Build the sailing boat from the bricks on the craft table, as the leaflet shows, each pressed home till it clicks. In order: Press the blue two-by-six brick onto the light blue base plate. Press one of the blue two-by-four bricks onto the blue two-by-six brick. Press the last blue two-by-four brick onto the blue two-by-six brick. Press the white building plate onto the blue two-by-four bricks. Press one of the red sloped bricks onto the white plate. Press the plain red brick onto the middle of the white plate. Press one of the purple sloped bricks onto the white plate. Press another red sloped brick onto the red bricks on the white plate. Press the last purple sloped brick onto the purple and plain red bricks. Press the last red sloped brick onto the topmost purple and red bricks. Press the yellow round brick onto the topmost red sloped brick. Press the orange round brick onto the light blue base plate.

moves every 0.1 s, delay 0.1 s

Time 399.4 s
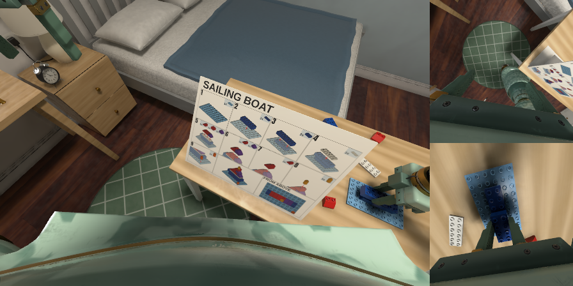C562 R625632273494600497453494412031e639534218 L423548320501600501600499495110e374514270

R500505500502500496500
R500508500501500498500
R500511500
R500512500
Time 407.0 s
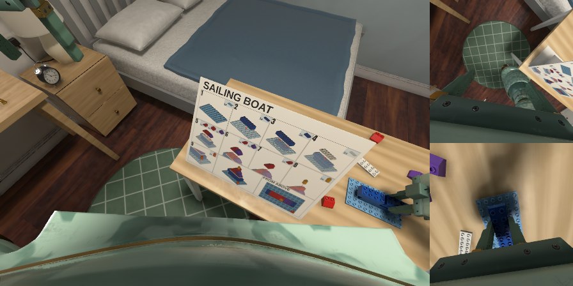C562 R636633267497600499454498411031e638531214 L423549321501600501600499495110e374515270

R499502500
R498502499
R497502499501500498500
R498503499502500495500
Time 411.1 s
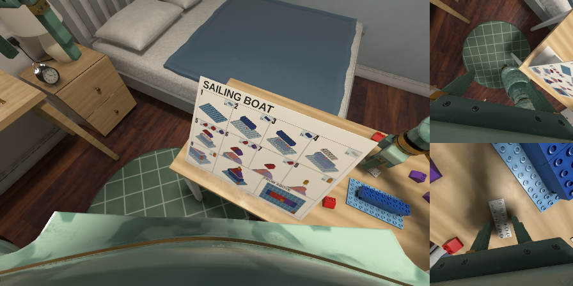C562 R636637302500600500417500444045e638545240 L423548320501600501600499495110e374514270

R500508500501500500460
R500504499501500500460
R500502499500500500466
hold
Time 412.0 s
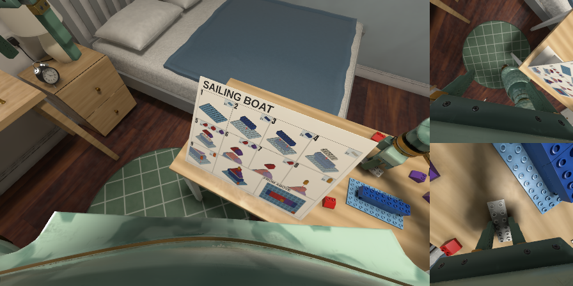C562 R636637301500600500418500443031e638545239 L423548320501600501600499495110e374514269

R492476454500476500500
R490483448499473501500e499473454
R490490451499477501500
R491497459500484501500
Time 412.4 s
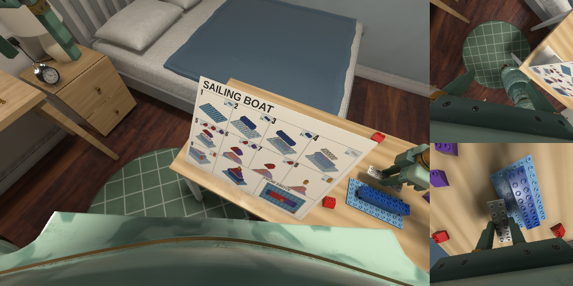C562 R633626283501600500442501419031e639534222 L423548320501600501600499495110e374514270

R495504473499492501500
R498508486
R499509495
R499508498500500500500
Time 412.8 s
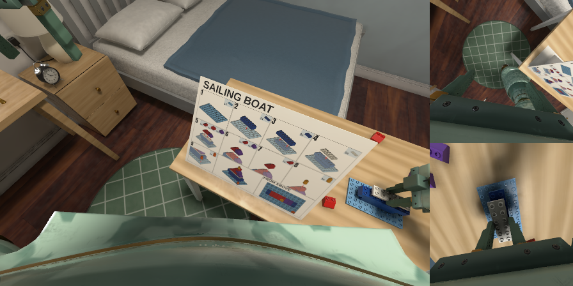C562 R630627271500600500454500411031e638529214 L423548320501600501600499495110e374514270

R500506499
hold
R500504500500500500500
hold
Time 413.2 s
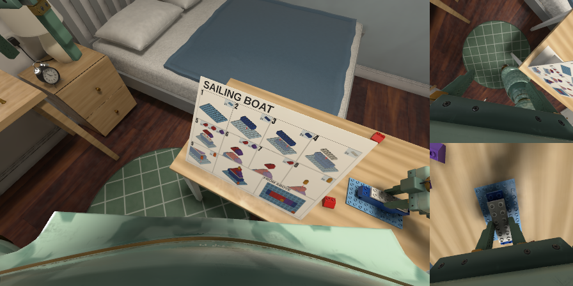C562 R630628270500600500454500411031e638529214 L423548320501600501600499495110e374514270

hold
R500502500
R500500500
R501499500498500504500
R500498501496500508500
R500500501497500506500
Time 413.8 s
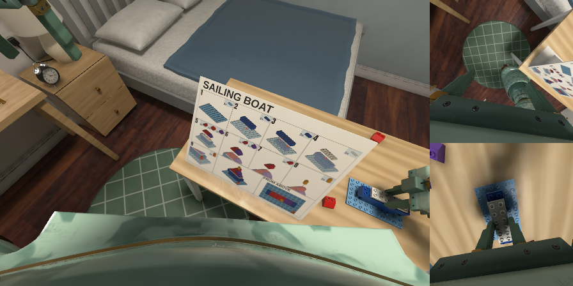C562 R630628270498600499454498411031e638529214 L423548320501600501600499495110e374514270

R499502500
R498502499501500499500
R498502499501500498500
R498503499502500496500
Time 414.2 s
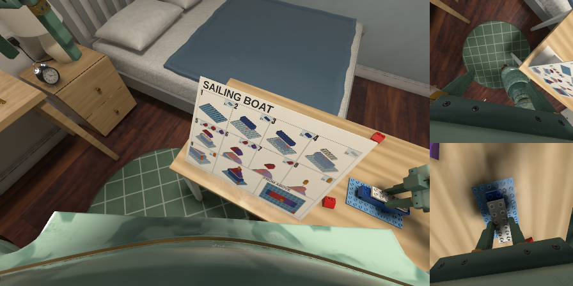C562 R630628270493600497455494411031e638530215 L423548320501600501600499495110e374514270

R499504499503500494500
R500505499
R500506500501500498500
hold
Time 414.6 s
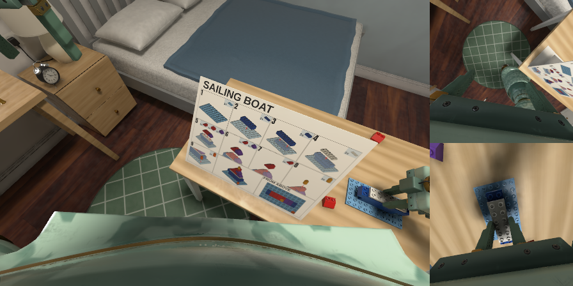C562 R629629270499600500454499411031e638529215 L423548320501600501600499495110e374514270

R501505500
hold
hold
R501505500500500500511
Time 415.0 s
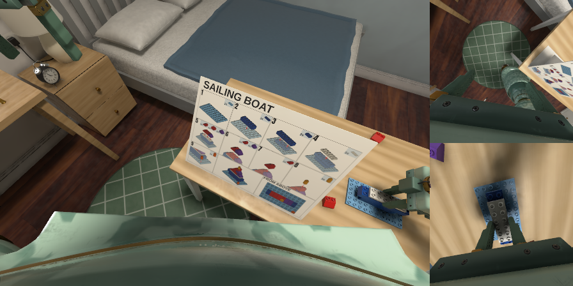C562 R630629270500600500454500411031e638529215 L423548320501600501600499495110e374514270

hold
hold
hold
R500496499
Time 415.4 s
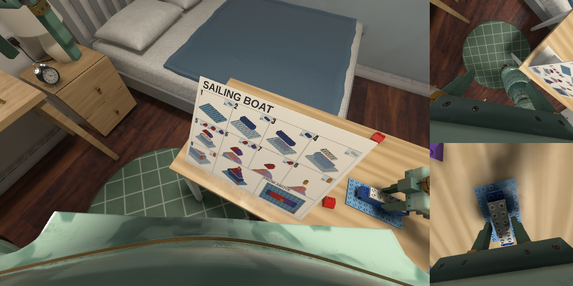C562 R629630270500600500454500411042e638530215 L423548320501600501600499495110e374514270

R500488499
R500486499
R500492499
hold
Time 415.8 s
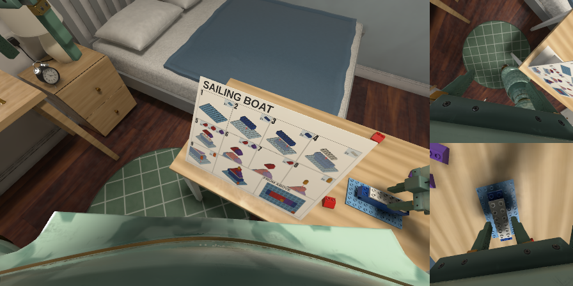C562 R630625270501600500454500411042e638528213 L423548320501600501600499495110e374514270

R500501500
R500501500500500500460
R500501500500500500460
R500501500500500500472
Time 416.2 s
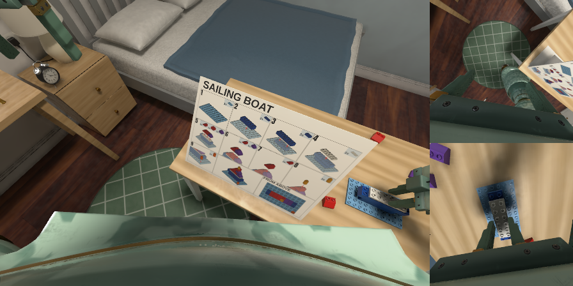C562 R630625270500600500454500411013e637527212 L423548320501600501600499495110e374514270

hold
R500502500
R500505500
R500508499
R500510499
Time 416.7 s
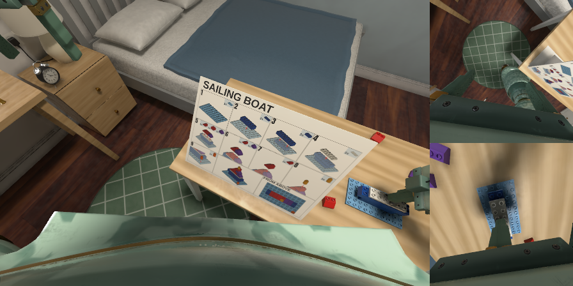C562 R630625270500600500454500411000e638528213 L423548320501600501600499495110e374514270

R500511499e500506500
R500513499e501504502
R500514499e501503503
R500514499
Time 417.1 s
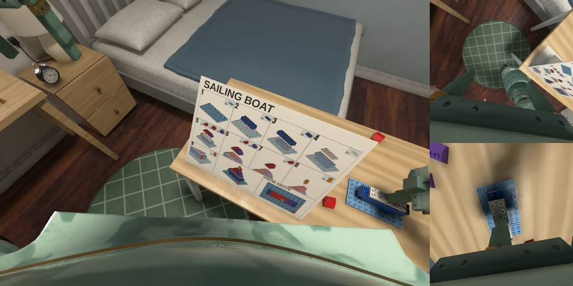C562 R630626271501600501454501411000e638529214 L423548320501600501600499495110e375514270

R500511499
R500505499
R500498499
R500496500
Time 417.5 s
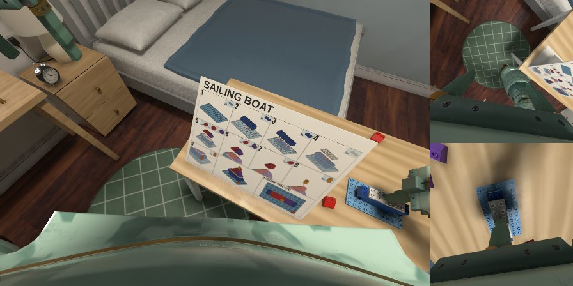C562 R630627270501600500454501411000e638529213 L423548320501600501600499495110e374515270

R500495500
hold
hold
hold
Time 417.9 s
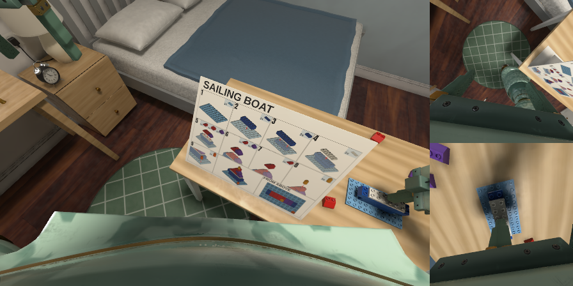C562 R630625270500600500454500411000e638528212 L423548320501600501600499495110e374514270

hold
R497493503500502500540
R492487509500506500540
R481490522500517500537
